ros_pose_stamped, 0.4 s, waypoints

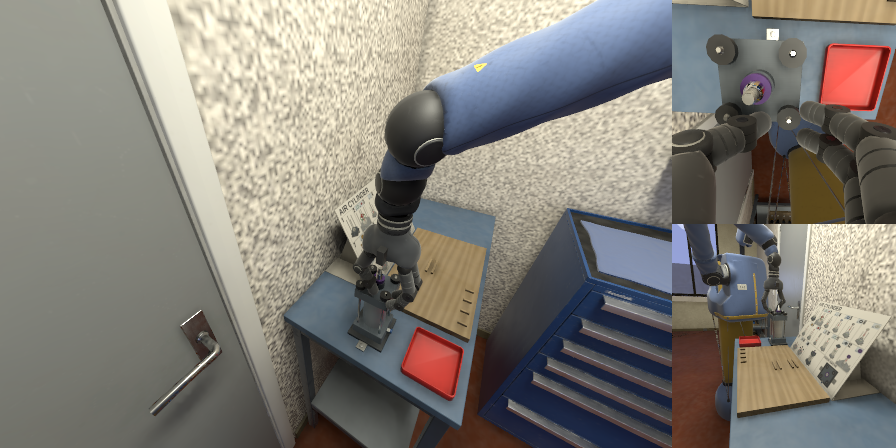R 516 -15 198, 1 0 -100, -38 -93 0, 27, tips 0 -24 176, 15 25 178, -15 25 178. Base. Camera 142 14 619, 82 17 -55, 20 -98 0
pose: {position: {x: 0.5157, y: -0.0154, z: 0.1977}, orientation: {x: 0.982, y: -0.191, z: 0.005, w: 0.001}}
gripper: {position: 0.0266}
thumb: {thumb_x: 0.0000, thumb_y: -0.0243, thumb_z: 0.1758}
index: {index_x: 0.0152, index_y: 0.0249, index_z: 0.1776}
middle: {middle_x: -0.0152, middle_y: 0.0246, middle_z: 0.1780}
base: {forward: 0.0000, left: 0.0000, turn_left: 0.000}

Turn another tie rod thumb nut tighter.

pose: {position: {x: 0.5178, y: -0.0175, z: 0.2008}, orientation: {x: 1.000, y: 0.017, z: 0.003, w: -0.001}}
gripper: {position: 0.0284}
thumb: {thumb_x: 0.0000, thumb_y: -0.0251, thumb_z: 0.1759}
index: {index_x: 0.0152, index_y: 0.0255, index_z: 0.1776}
middle: {middle_x: -0.0152, middle_y: 0.0257, middle_z: 0.1780}
base: {forward: 0.0002, left: -0.0001, turn_left: -0.001}
